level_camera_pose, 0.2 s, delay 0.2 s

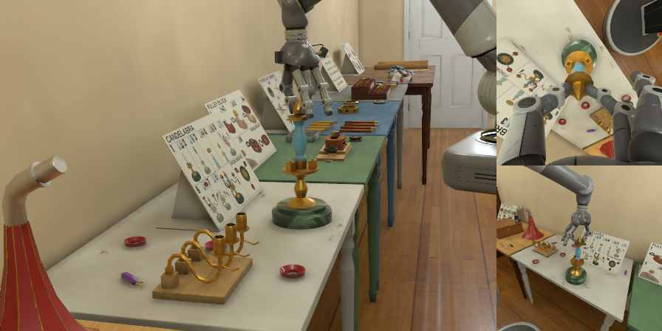R 123 251 1685, 0 100 0, 49 0 -87, 22, tips 0 -25 176, 30 94 176, 0 20 178, -30 96 176. Base. Camera 1374, -1 24 97, 100 5 0
R531563671500600500549500413022t500500500i500500500m500500500r500500500 B500500500

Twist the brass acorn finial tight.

R531562671500600500558500418024t500498500m500502500
